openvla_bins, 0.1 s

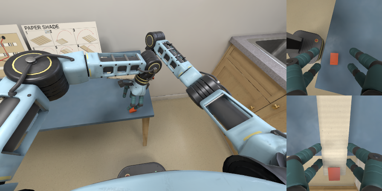R 2 -116 664, -23 60 77, -15 -80 58, 45, tips 19 -30 131, 19 31 131, -19 31 131, -19 -31 131. L -63 29 540, -40 66 63, -35 -75 56, 58, tips 19 37 131, 19 -37 131, -19 -37 131, -19 37 131. Base. Camera 1406, 0 -59 -81

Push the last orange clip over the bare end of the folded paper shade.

128 128 128 128 128 128 70 128 128 128 128 128 128 128 128 128 128 128 128 128 128 129 128 128 128 132 128 128 128 128 128 128 128 128 128 128 128 128 128 128 128
